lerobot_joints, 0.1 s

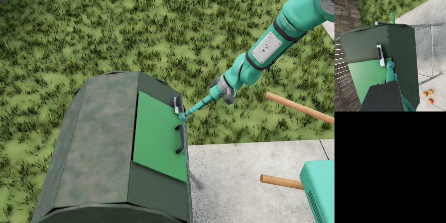R joints -37 32 27 93 84 40 -59, 468 524 370, 0 71 -70, 0 -70 -71, 40. Torso joints 595. Camera -302 526 1193, 70 4 -71, -1 -100 -6
{"j1.pos": -36.9, "j2.pos": 31.6, "j3.pos": 26.9, "j4.pos": 93.3, "j5.pos": 84.5, "j6.pos": 40.3, "j7.pos": -59.3, "grip.pos": 100, "t1.pos": 595.1}

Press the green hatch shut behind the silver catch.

{"j1.pos": -32.9, "j2.pos": 30.7, "j3.pos": 27.0, "j4.pos": 97.1, "j5.pos": 83.8, "j6.pos": 42.8, "j7.pos": -64.7, "grip.pos": 100, "t1.pos": 598.1}
